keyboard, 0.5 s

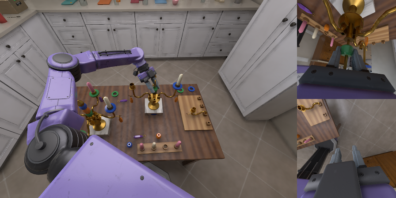R 541 339 170, 0 100 0, 100 0 -10, 35. L 39 520 449, 49 73 -48, 70 0 72, 34. Base. Head 29 54. Camera 746, 0 81 58, 100 0 0

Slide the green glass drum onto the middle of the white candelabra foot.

L> d1 f12 x10
